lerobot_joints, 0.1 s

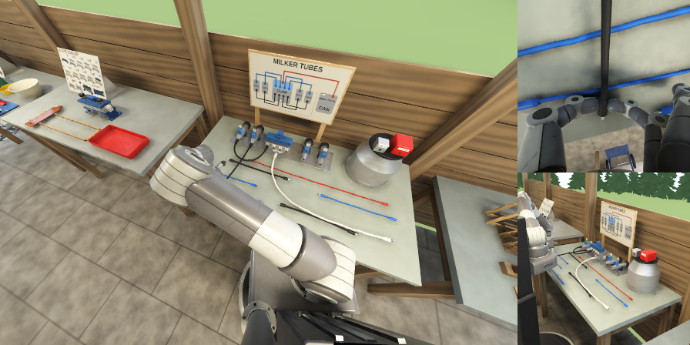R joints -70 61 -35 91 27 55 129, 464 400 9, -4 -8 -100, -59 -81 9, 10, tips 0 -19 157, 30 116 163, 0 15 159, -30 117 163. Torso joints 826. Base. Head 2 56. Camera 11 160 863, 56 2 -83, 3 -100 0
{"j1.pos": -69.9, "j2.pos": 60.8, "j3.pos": -34.6, "j4.pos": 91.3, "j5.pos": 26.9, "j6.pos": 54.6, "j7.pos": 128.8, "grip.pos": 7, "thumb_x.pos": 0.0, "thumb_y.pos": -19.0, "thumb_z.pos": 156.9, "index_x.pos": 30.3, "index_y.pos": 116.5, "index_z.pos": 163.5, "middle_x.pos": 0.0, "middle_y.pos": 14.8, "middle_z.pos": 158.8, "ring_x.pos": -30.3, "ring_y.pos": 117.0, "ring_z.pos": 163.0, "t1.pos": 826.3, "forward.pos": 0.0, "left.pos": 0.0, "turn_left.pos": 0.0, "pan.pos": 2.0, "tilt.pos": 56.0}

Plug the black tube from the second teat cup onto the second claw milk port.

{"j1.pos": -70.6, "j2.pos": 58.8, "j3.pos": -35.6, "j4.pos": 92.0, "j5.pos": 25.4, "j6.pos": 56.2, "j7.pos": 128.8, "grip.pos": 0, "thumb_x.pos": 0.0, "thumb_y.pos": -2.1, "thumb_z.pos": 147.4, "index_x.pos": 30.3, "index_y.pos": 108.6, "index_z.pos": 168.9, "middle_x.pos": 0.0, "middle_y.pos": -11.4, "middle_z.pos": 141.4, "ring_x.pos": -30.3, "ring_y.pos": 109.0, "ring_z.pos": 168.6, "t1.pos": 826.4, "forward.pos": -0.1, "left.pos": 0.0, "turn_left.pos": 0.0, "pan.pos": 2.0, "tilt.pos": 55.9}
